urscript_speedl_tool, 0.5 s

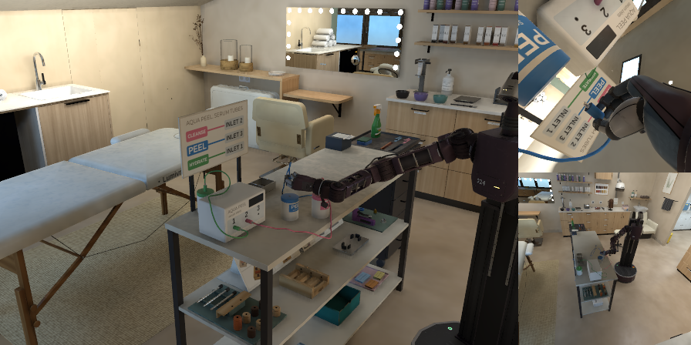R 122 676 1726, -44 -11 89, -89 -9 -45, 8, tips 14 31 103, 20 53 105, 5 50 104, -9 35 47, -18 35 43. Base. Camera 1713, 0 35 94, 100 0 0

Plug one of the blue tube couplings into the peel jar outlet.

speedl(in_tool([0.057, -0.013, 0.000, 0.01, 0.09, -0.01]), a=5)
rq_move(255)
set_thumb([0.000, 0.000, 0.000])
set_index([0.000, 0.000, 0.000])
set_middle([0.000, 0.000, 0.000])
set_ring([0.000, 0.000, 0.000])
set_little([0.000, 0.000, 0.000])
set_base([0.000, 0.000, 0.000])
